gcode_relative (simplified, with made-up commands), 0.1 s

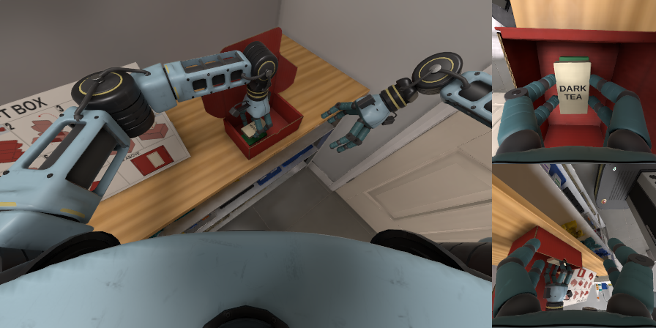R 431 -270 958, 0 57 -82, -100 0 0, 96, tips 19 -56 131, 19 56 131, -19 56 131, -19 -56 131. L 499 -35 903, -1 1 -100, 81 59 -1, 42, tips 19 27 130, 19 -31 131, -19 -30 131, -19 29 131. Base. Head 0 63. Camera 118 -4 1357, 46 0 -89, -1 -100 0

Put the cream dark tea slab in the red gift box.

T1 G91 G1 X0.0 Y0.5 Z0.1 A0.0 B0.0 C0.0 S95.7
T2 G91 G1 X0.1 Y-0.3 Z-4.6 A0.0 B0.0 C0.0 S27.2
